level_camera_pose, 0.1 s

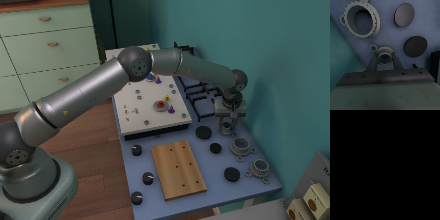R 236 825 766, 0 100 0, -100 0 1, 39. Base. Camera 854, 0 69 72, 100 0 0
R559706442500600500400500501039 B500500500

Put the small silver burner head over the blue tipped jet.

R558700443500600500400500501000
